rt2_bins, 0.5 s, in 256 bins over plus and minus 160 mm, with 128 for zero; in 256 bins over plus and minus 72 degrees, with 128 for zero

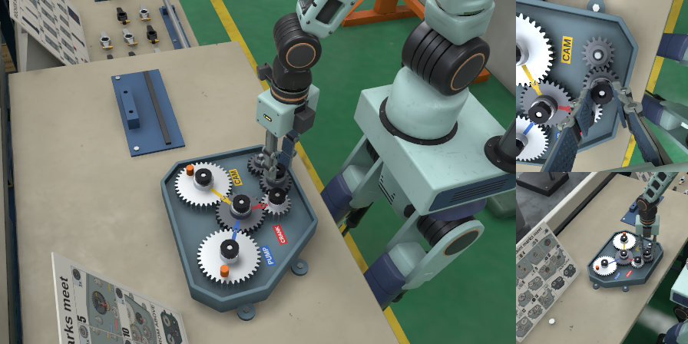R 298 -32 101, 0 -1 -100, -91 -42 0, 32. Base. Camera 605 551 828, -27 -60 -75, -94 34 7

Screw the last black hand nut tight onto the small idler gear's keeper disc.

0 128 128 128 128 128 128 170 128 128 128
